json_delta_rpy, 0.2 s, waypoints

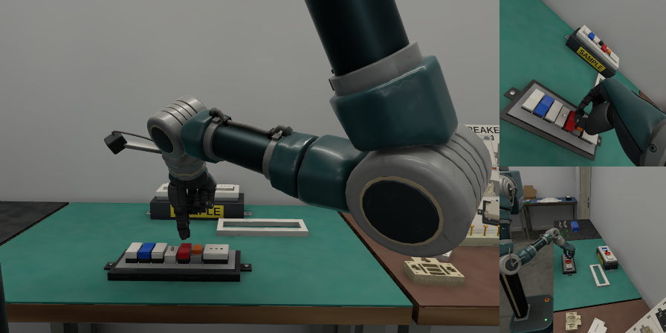R 379 -68 71, 0 0 -100, 100 1 0, 4, tips 15 34 124, 16 60 125, 7 45 63, -10 43 55, -22 42 50. Base. Camera -224 -176 309, 98 -1 -19, -1 -100 2

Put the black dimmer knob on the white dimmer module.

{"arm": {"position": {"x": -11.9, "y": 18.2, "z": -4.2}, "rotation": {"roll": 0.0, "pitch": 0.2, "yaw": 0.1}, "grip": 0.00, "thumb": {"thumb_x": 1.0, "thumb_y": 9.7, "thumb_z": -2.9}, "index": {"index_x": 1.3, "index_y": -9.9, "index_z": -3.1}, "middle": {"middle_x": 0.0, "middle_y": 0.0, "middle_z": -0.1}, "ring": {"ring_x": -0.1, "ring_y": 0.2, "ring_z": -0.1}, "little": {"little_x": 0.3, "little_y": 0.0, "little_z": 0.0}}, "base": {"forward": -0.1, "left": 0.0, "turn_left": 0.0}}
